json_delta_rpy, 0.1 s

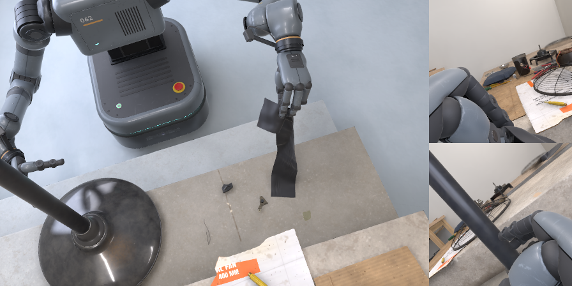R 542 -269 221, 35 92 -18, 94 -34 9, 96, tips 17 -13 122, 29 106 124, 6 107 125, -18 107 121. L 625 355 374, 49 -29 -82, -87 -7 -49, 0, tips 17 -39 124, 24 -51 125, 6 -47 124, -14 -43 56. Camera 1102 163 1302, -44 1 -90, 27 95 -12

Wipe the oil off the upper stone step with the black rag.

{"left": {"position": {"x": 20.1, "y": 1.8, "z": 4.6}, "rotation": {"roll": -0.6, "pitch": -0.2, "yaw": 1.0}, "thumb": {"thumb_x": 0.5, "thumb_y": -3.2, "thumb_z": -2.0}, "index": {"index_x": 0.0, "index_y": 1.8, "index_z": -0.9}, "middle": {"middle_x": 0.0, "middle_y": 1.5, "middle_z": -1.5}}}
